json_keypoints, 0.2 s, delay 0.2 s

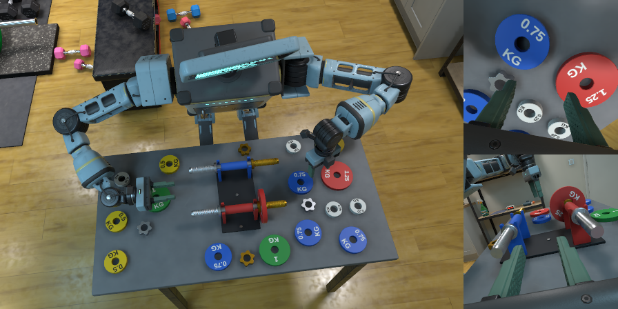R 404 -238 907, 0 100 0, 100 0 0, 40. L 394 292 920, 10 2 -99, -39 92 -2, 60. Base. Camera 983 -60 2151, -49 3 -87, 12 99 -2
{"right": {"points": [403.6, -358.2, 907.0, 373.9, -238.1, 906.8, 433.7, -238.2, 906.6]}, "left": {"points": [381.3, 289.6, 1039.4, 377.9, 328.4, 919.1, 409.4, 255.0, 921.0]}, "base": [0.0, 0.0, 0.000]}

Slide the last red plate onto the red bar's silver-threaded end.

{"right": {"points": [404.0, -358.0, 906.8, 374.1, -238.0, 906.7, 433.9, -237.9, 906.3]}, "left": {"points": [362.8, 355.8, 1006.3, 343.3, 391.8, 886.7, 383.5, 322.7, 886.0]}, "base": [0.1, 0.0, 0.000]}
